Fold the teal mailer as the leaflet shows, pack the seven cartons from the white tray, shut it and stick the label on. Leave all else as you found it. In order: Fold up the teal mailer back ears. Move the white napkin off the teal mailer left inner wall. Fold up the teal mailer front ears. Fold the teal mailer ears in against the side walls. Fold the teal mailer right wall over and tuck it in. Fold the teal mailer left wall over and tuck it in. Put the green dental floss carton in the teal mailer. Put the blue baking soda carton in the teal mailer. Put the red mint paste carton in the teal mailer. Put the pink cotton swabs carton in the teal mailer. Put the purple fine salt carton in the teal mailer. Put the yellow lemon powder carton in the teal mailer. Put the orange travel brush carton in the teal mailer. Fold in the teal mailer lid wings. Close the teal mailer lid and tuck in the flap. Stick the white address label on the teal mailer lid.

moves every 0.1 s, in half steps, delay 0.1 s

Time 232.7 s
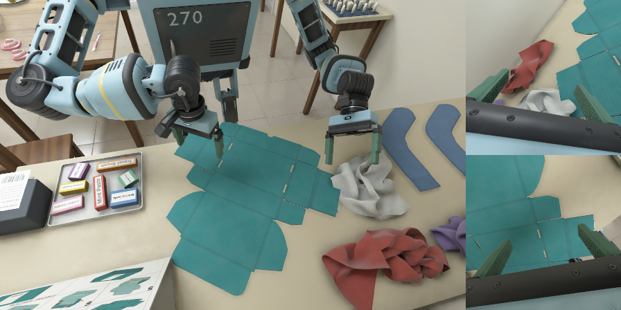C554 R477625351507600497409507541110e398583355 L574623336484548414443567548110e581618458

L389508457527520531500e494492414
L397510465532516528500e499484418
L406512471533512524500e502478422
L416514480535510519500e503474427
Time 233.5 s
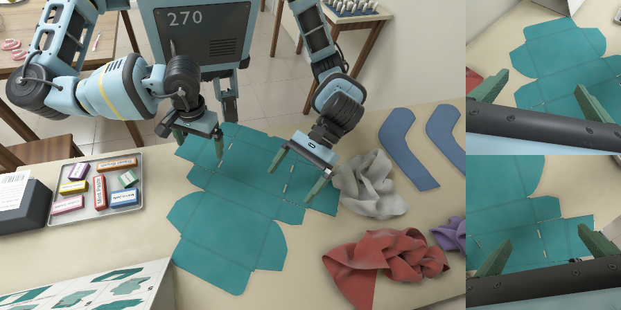C554 R477625351507600497409507541110e398583355 L533627323448568448440514579110e579611424

L467510500534498496500e501462443
L475510500532496493500e500460447
L484506500530494493500e501458451
L491506502529492490500e501458455
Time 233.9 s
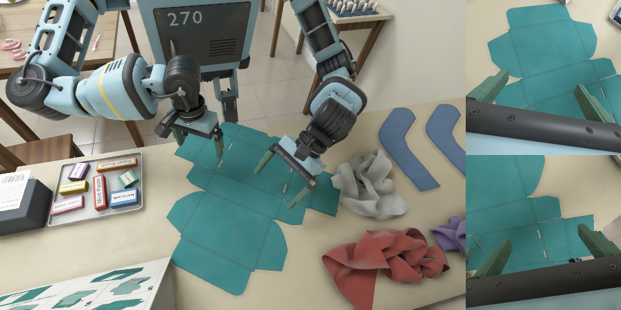C554 R477625351507600497409507541110e398583355 L525630323450580466439495579110e579602412

L500506502528490488500e500458459
L506502501526490486500e499458461
L512500501522490485500e500460465
L514500501520488484500e499462469
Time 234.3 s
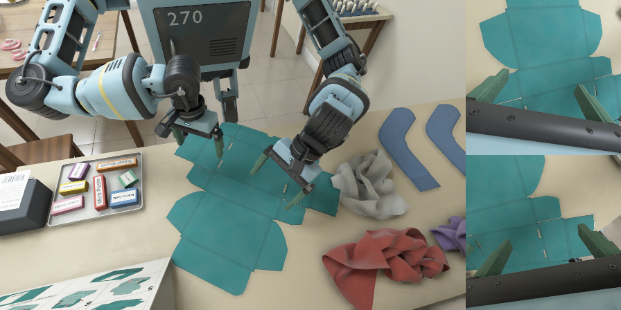C554 R477625351507600497409507541110e398583355 L525631323459589481432485572110e579593403

L518496500518486486500e499462471
L521496499518486486500e500464475
L523494499516486485500e497464477
L523494499514486485500e499466479
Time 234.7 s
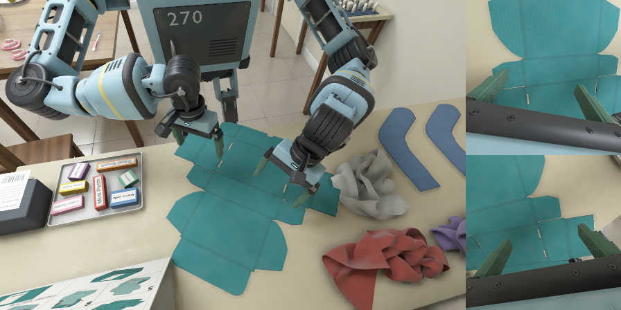C554 R477625351507600497409507541110e398583355 L529630323471595491424483562110e579585397

L523490497512488486500e498468481
L523494499512488486500e498474483
L523490497509488488500e499472485
L521492499507488487500e498476489
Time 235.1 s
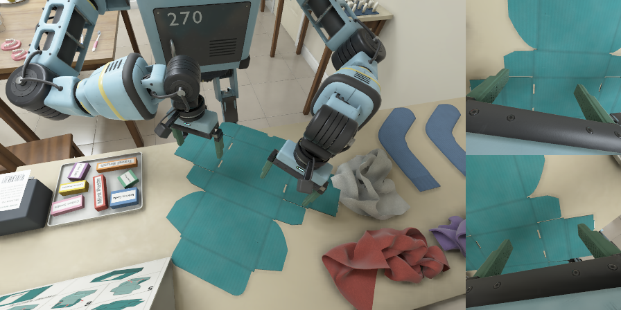C554 R477625351507600497409507541110e398583355 L534629323482598497416486553110e579579392

L521490499505490489500e500478492
L516492500504492491500e500482492
L516494500506492493500e500484492
L513492499503492495500
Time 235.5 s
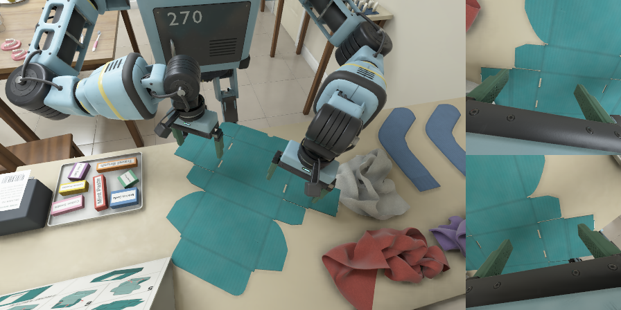C554 R477625351507600497409507541110e398583355 L538627323490599501411491545110e579574390

L511494498503494495500
L506496499
L502498499500498498500
hold
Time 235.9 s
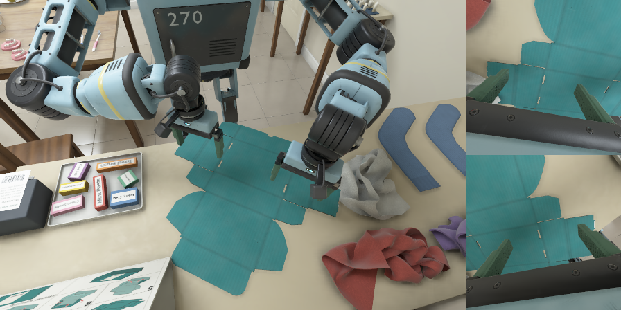C554 R477625351507600497409507541110e398583355 L540626322493600503409493541110e578572389

L502500500
hold
hold
R500536500 L504536499
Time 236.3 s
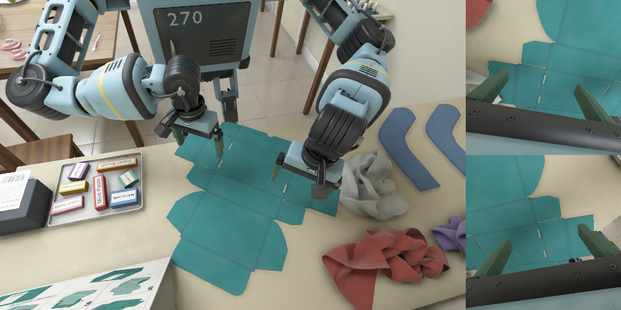C554 R477625351507600497409507541110e398583355 L541625322494600503409493541110e578572389

R502572499 L507570498
R502586499 L506584499
R503578497500502500500 L504572499500498500500e485524503
R502572499 L500568502e485522503
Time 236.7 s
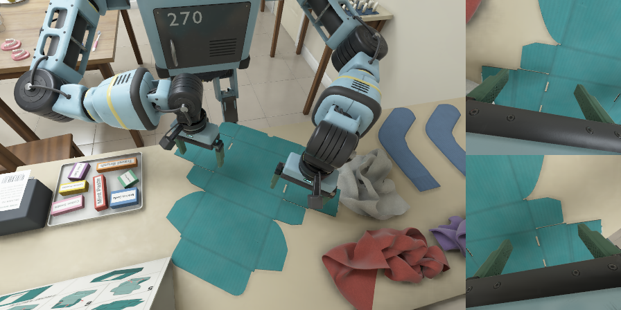C554 R477637350506600497409507541110e397588358 L542637322493600503409493540110e576577390

R504562499 L498558501e485522503
R504546499 L498546501e487518501
R502528499 L498528500
R500514500 L500514500
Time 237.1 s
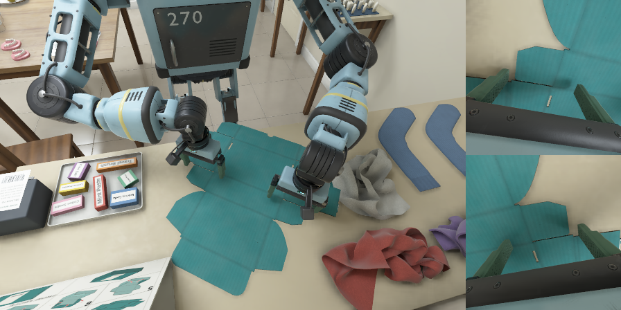C554 R478651350506600498409507541110e399593361 L542650322494600503408493540110e573581391

hold
hold
hold
R500504500 L500504500
R500506500 L500506500
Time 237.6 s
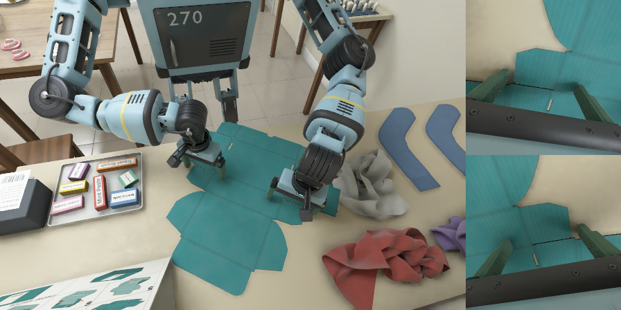C554 R478653350506600497409507541110e399594361 L542652322494600503408493540110e573582391

R500506500
L500504500
hold
hold
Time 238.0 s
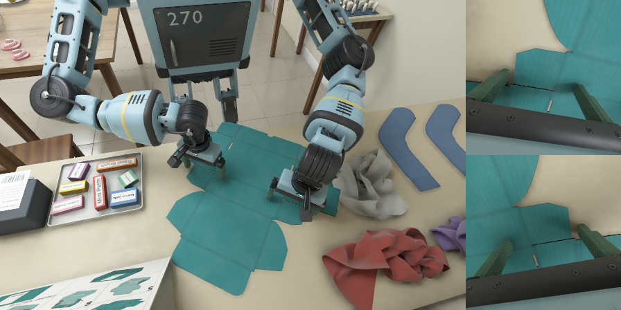C554 R478653350506600497409506541109e399594361 L542652322494600503408493540110e572582391

R509502498 L493502504
R517502496 L486502507
R524500493 L482502508
R522500493 L482502508
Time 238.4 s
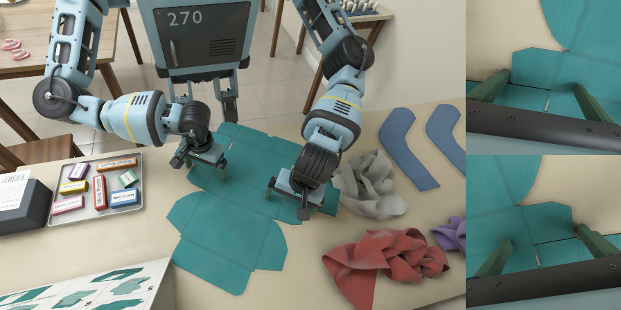C554 R480653350505600498409506541110e401594361 L540652323495600502408494539110e572583391

R515500495 L486500505
hold
R514498495
L485500505
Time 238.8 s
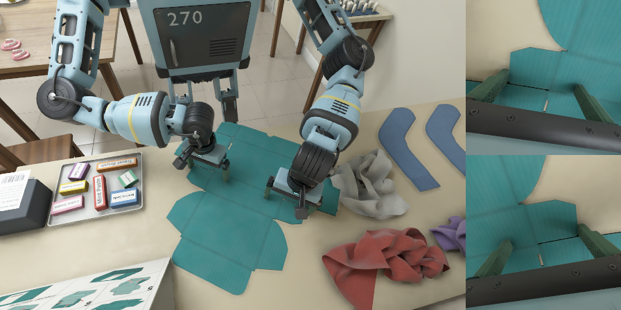C554 R481653349504600499409504542110e403594361 L540652323496600502408495539110e573583391

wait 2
R506498491498496493500 L485500505501498504500
R501498486498492493500e489490495 L483500504501496504500
R494498480497490495500 L483500504503492505500
R492498473497488495500 L480500506503490505500
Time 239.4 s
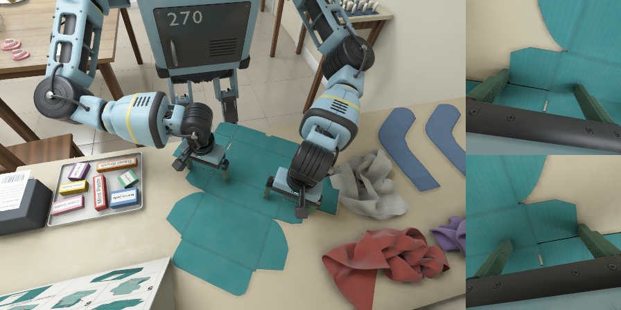C554 R480653348504600499408504538110e402593360 L540652324496600502407495537110e573583391

R492498473497486495500 L480500507501488504500
R492498473497486495500 L481500510501486504500
R496498474497484495500 L483500510501486504500
R498498473497484495500 L485500513501486504500
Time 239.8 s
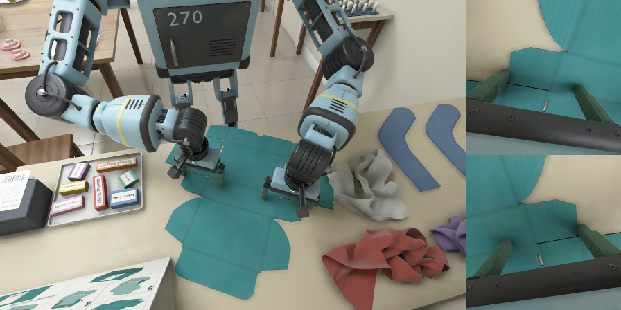C554 R476653344504600499405505530110e399591359 L538652325495600502404495527110e573584392

R504500474497482495500 L490500514501484504500
R508498473497482495500 L494500517501484504500
R515498473497480495500 L498500516501484504500
R518498476499480496500 L500500516501482504500
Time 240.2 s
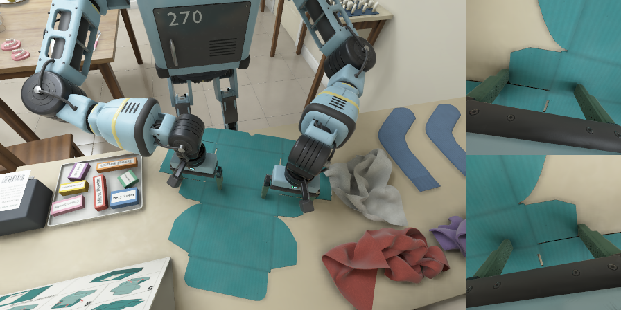C554 R475653339504600500402504518110e399589358 L539653328495600501401495515110e576585394

R520498476499480496500 L500498516501482504500
R521498474498480493500 L500500516501484504500
R523498475498480493500 L499500514501484504500
R523498475499482496500 L499498512499482506500
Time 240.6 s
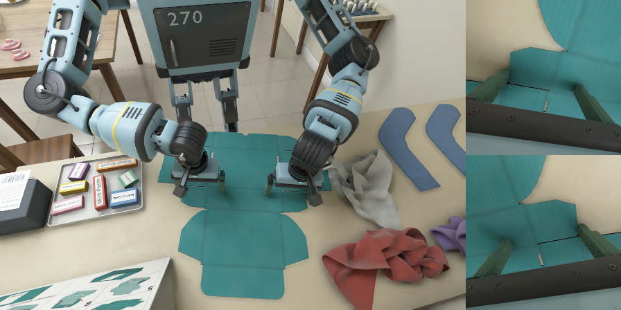C554 R477653334505600500400504504110e402588357 L542653331495600500400495502110e579586397

R523498475499480496500 L497498512499482506500
R524498477498480493500 L497500512501484504500
R524498479499482494500 L495500513501484504500
R524498479499482494500 L495500513499484504500e512500509
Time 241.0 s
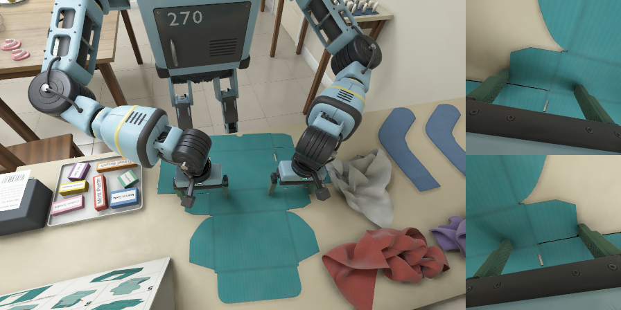C554 R479653329504600501400504492110e406586356 L544652333495600500401495489110e583587400

R525498481499482494500 L495500511499486504500
R525498483499484494500 L494500509501486504500
R522498487499486494500 L492500508501488504500
R521500491499488494500 L490498508499490504500
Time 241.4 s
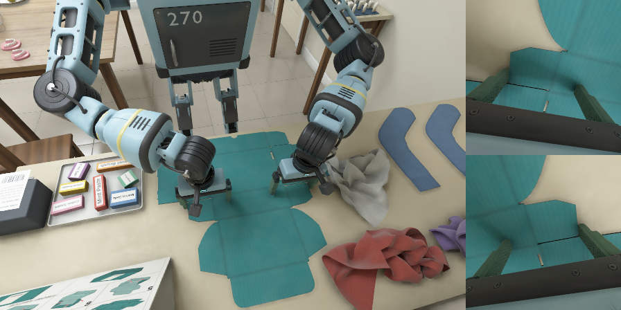C554 R481653324504600502402505481110e410585355 L545653336495600499403495478110e585587402

R517500496
hold
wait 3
R512498503 L488498499
hold
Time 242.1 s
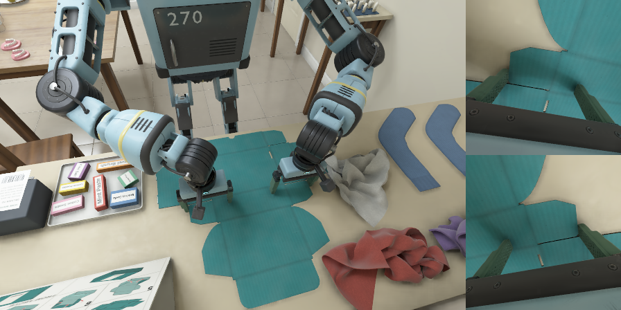C554 R482653323504600502403505478110e411585354 L545653337496600499403495475110e586587403

R509494504 L488492499
R509488504e497490495 L488488499
R509484504 L488484499
R512482503501498494500 L488482497499502506500
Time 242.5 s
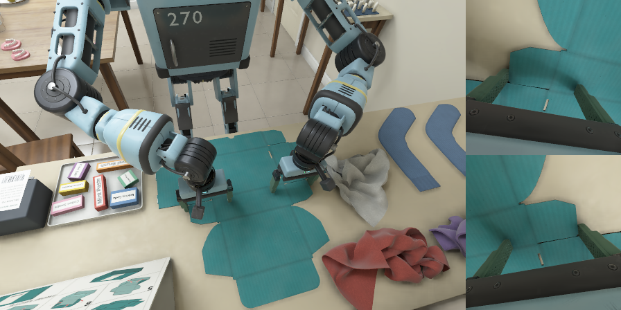C554 R482652323505600502403505478110e411584354 L545652338495600499403495475110e586587404

R511482505 L488482497
R513480505501498494500 L489480495498500508500
R513480505 L489480495
R510484502501500494500 L490484498
